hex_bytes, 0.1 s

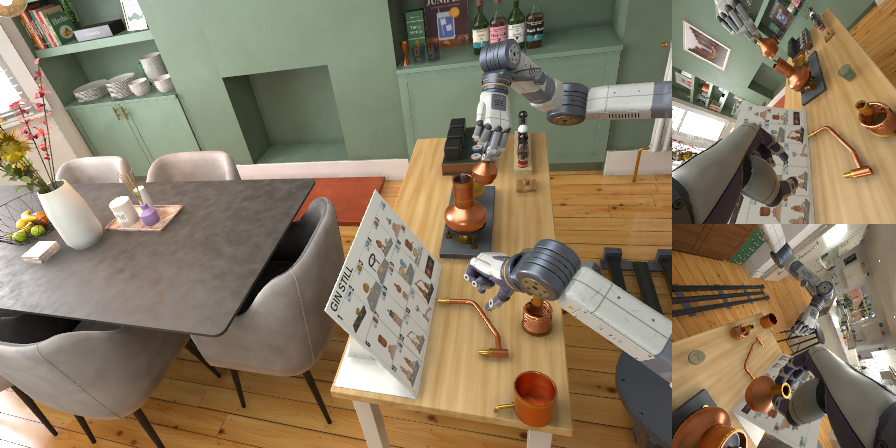R 247 565 973, -36 93 1, -4 0 -100, 12, tips 16 35 123, 24 62 125, 5 62 125, -10 42 56, -22 42 51. L 154 687 635, -33 94 10, 10 14 -99, 14, tips 15 -26 124, 16 -67 126, 6 -44 74, -10 -40 66, -21 -39 59. Base. Camera 899, -13 58 81, 98 21 0

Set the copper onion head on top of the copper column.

78572183C800800800FFF800800800800800800800800800800800800800800800800800800800800800DA3800800800800800800800800800800800800800800800800800800
